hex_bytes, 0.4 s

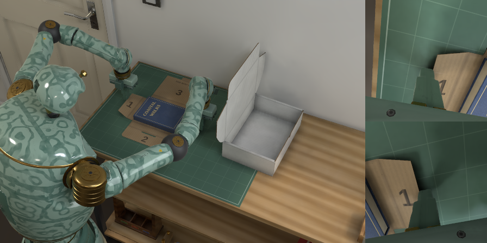R 41 1421 1327, 1 100 -1, 90 -1 -44, 0. L -273 1421 1510, 0 100 1, 90 1 -44, 0. Base. Camera 2269, -2 72 69, 100 2 0

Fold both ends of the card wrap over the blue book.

7FE7E67F3800800800FFF7FD7EF7F1800800800FFF800800800
